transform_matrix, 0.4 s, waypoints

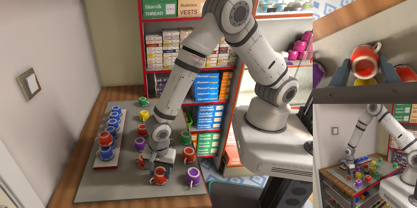R 468 268 851, 0 0 -100, 100 -6 0, 53. Base. Camera 366 706 1441, 20 -83 -53, -98 -21 -4
matrix: 0.056 0.998 0.001 0.468 0.998 -0.056 -0.004 0.268 -0.004 0.001 -1.000 0.851; gripper: 0.053
base: 0.000 0.000 0.000

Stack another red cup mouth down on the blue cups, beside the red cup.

matrix: 0.096 0.995 0.000 0.486 0.995 -0.096 -0.005 0.258 -0.005 0.000 -1.000 0.903; gripper: 0.044
